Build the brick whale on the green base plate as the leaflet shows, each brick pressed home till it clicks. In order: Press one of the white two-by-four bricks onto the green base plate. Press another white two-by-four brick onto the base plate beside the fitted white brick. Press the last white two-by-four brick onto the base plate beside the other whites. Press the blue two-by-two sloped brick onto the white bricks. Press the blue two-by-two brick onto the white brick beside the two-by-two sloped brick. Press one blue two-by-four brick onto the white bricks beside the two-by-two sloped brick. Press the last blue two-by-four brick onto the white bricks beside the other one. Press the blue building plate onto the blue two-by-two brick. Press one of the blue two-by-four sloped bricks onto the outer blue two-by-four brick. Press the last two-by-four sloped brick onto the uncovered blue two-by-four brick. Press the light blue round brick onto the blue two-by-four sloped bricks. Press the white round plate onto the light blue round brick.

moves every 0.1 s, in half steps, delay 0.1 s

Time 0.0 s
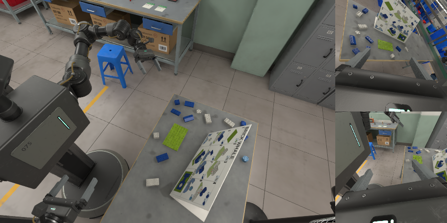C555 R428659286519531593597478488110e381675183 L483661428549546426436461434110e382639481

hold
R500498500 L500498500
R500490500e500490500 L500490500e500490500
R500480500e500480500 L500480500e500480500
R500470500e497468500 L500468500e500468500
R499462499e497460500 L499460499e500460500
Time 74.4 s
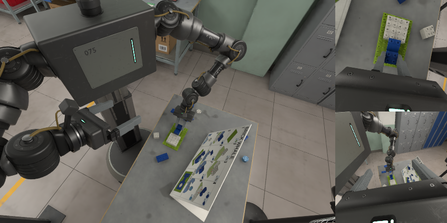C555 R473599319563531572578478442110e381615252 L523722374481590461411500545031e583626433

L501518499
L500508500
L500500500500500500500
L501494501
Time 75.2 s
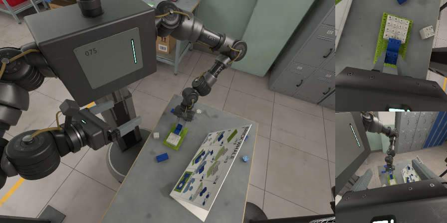C555 R473599318563531571578478441110e381615252 L523721374481590461411500545031e583626434

hold
L500502500
L500506500500500500510
hold
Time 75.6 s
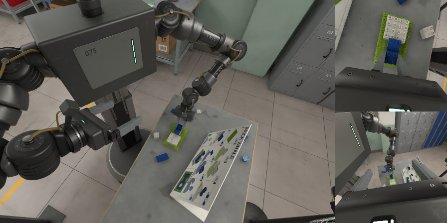C555 R473599318563531572578478441110e381615252 L523722374481590461411500545031e583626434

hold
hold
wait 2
L499494501
L499484499
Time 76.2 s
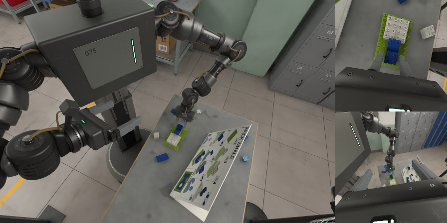C555 R473599318563531572578478441110e381615252 L523722374481590461411500545041e583627434

L497470492500494500500
L492460482500486500537
L481464465499474501500
L471476450499466501500
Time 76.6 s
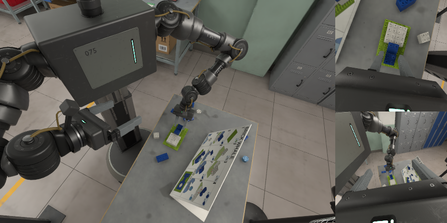C555 R473599318563531572578478441110e381615252 L522716372483590460408500539045e584625433

L465488436500464500500
L464494433500468500500
L470498447500478500500e484526418
L479500464500484500500e487514438
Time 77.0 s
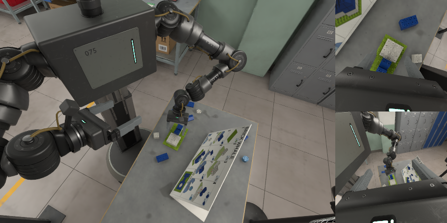C555 R473599318563531572578478441110e381615252 L515713360492590457401500516078e582632419

L481502468500484500500e486510434
L478502462500482500500e481512421
L479500464500484500500e478510424
L484500468499488499500e481506435
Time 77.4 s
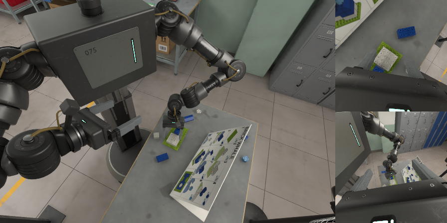C555 R473599319563531571578478441110e381615252 L511713352497590456400500505078e578634405

L485502475500490500500e482504444
L487502479500490500500
L487500479500490500500
L487504479500490500500
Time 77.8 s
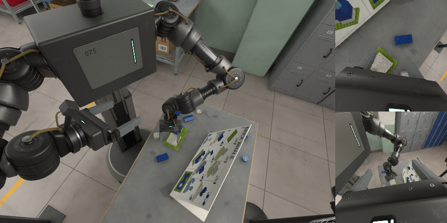C555 R473599318563531572578478441110e381615252 L508714347501590455400500497078e575636393

L487506476500490500500
L485508475500490500500
L482508469500486500500
L478512460500480500500
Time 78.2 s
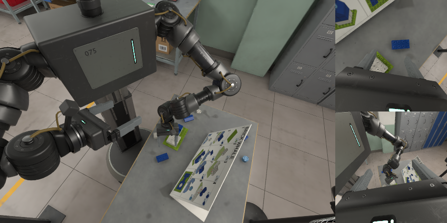C555 R473599318563531572578478441110e381615252 L505715342504589455400500490078e569638385

L472524451500472500500
L472532448499466499500e415546447
L478530460499468499500e426540462
L487520473500478500500e447526480
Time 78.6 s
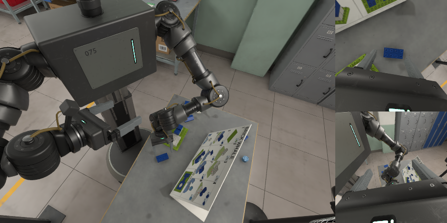C555 R473599318563531572578478441110e381615252 L500720332513589456404500471078e556645374

L494512489500488500500
hold
hold
L500500500
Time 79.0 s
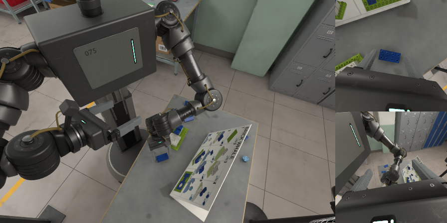C555 R473599318563531572578478441110e381615252 L499722330516589458407500464078e549649371

hold
L501506499
L504518498
L504528498
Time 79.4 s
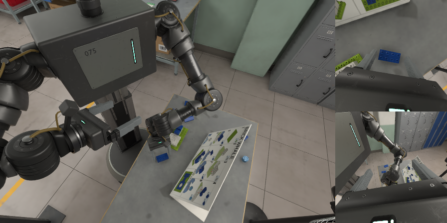C555 R473599318563531572578478441110e381615252 L499723330516589458407500464078e550649371

L503530500
L500524500
L500514500
L500506500
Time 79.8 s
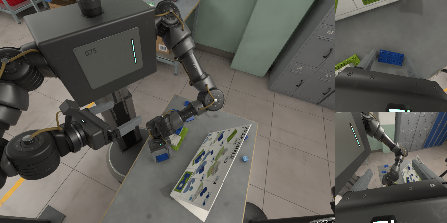C555 R473599318563531572578478441110e381615252 L499728329516589458407500464078e551647370

L500502500
hold
hold
L500500500500500500460
L500500500500500500460
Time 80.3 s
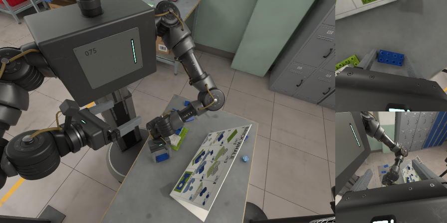C555 R473599318563531572578478441110e381615252 L499729329516589457407500464078e552646370

L500500500500500500460
L500500500500500500460
L500500500500500500490
L500500500500500500490
L500500500500500500490
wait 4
L499492501
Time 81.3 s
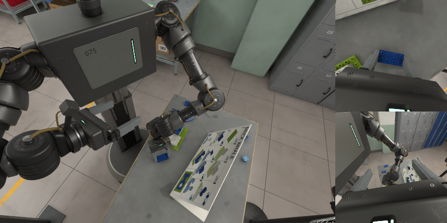C555 R473599318563531572578478441110e381615252 L499729329516589458407500464063e552646370

L501480501
L507462501500504500500
L513446501500510500500
L524438504500518500500
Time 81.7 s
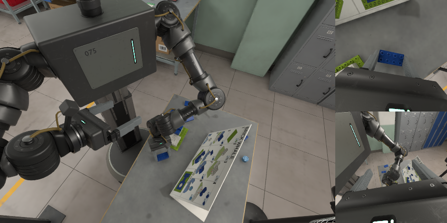C555 R473599318563531572578478441110e381615252 L500723329515589457406499466063e552647371

L534440505501526499500
L544454512501534499500
L544470520500538500500
L543480530499540501500
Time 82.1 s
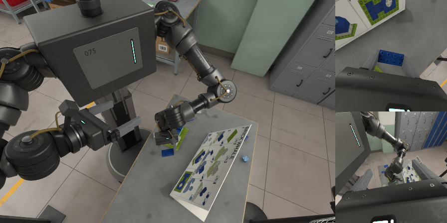C555 R473599318563531572578478441110e381615252 L507713331507589456401501485063e562639374

L536486537499542501500
L531492546499542501500
L525496555499542501500
L517502566499540501500
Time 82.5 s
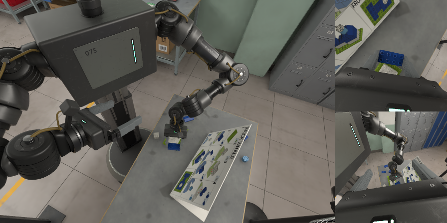C555 R473599318563531572578478441110e381615252 L514710339494589455401500513063e577631393

L510510576500540500500
L503520578500536500500
L497528569500530500500
L495536548500520500500
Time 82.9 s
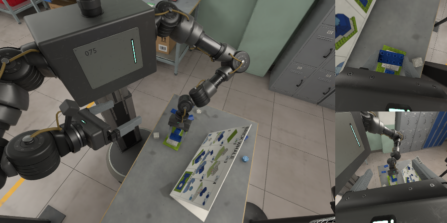C555 R473599318563531572578478441110e381615252 L516713354482589458408500538063e582629413

L495538528500512500500
L497530511500506500500
L500518503
L500508500
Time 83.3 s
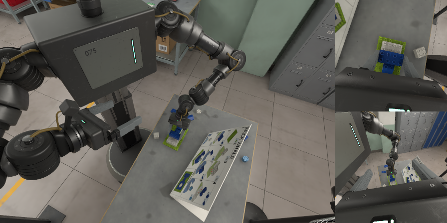C555 R473599318563531572578478441110e381615252 L516719359479589460411500546063e581632421

hold
hold
hold
L501504501
L503506503
